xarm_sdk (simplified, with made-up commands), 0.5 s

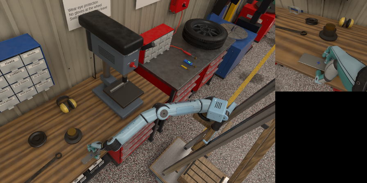R 624 767 1, -1 48 -88, 100 1 0, 33, tips 15 13 109, 15 80 110, 6 43 74, -10 40 66, -22 39 59. Camera 98 1005 1312, 41 -52 -75, -72 -69 9
arm.set_servo_cartesian([624.1, 766.7, 1.4, -179.9, -28.6, 90.8])
arm.set_gripper_position(296)
arm.move_thumb(15.4, 13.3, 109.1)
arm.move_index(15.3, 80.0, 109.9)
arm.move_middle(6.3, 43.3, 73.8)
arm.move_ring(-9.7, 40.3, 65.9)
arm.move_little(-21.8, 39.4, 58.9)

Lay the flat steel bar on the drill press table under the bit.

arm.set_servo_cartesian([623.5, 769.0, -1.2, -180.0, -28.6, 90.9])
arm.set_gripper_position(230)
arm.move_thumb(16.5, 19.2, 106.9)
arm.move_index(16.3, 75.0, 107.9)
arm.move_middle(6.3, 43.7, 73.6)
arm.move_ring(-9.7, 40.1, 65.8)
arm.move_little(-20.9, 39.4, 59.4)
